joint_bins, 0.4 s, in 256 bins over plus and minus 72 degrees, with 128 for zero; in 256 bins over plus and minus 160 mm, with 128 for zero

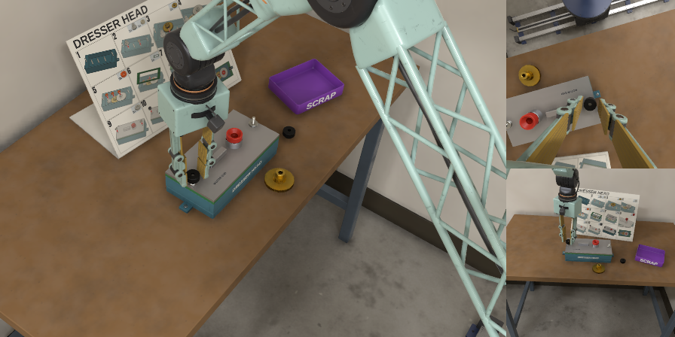R joints 13 45 96 0 39 9, 834 -191 109, 1 0 -100, 39 92 0, 40. Torso joints 148. Camera 202 599 1249, 35 -57 -74, -81 -58 7

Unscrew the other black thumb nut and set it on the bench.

128 128 128 129 128 188 58 128
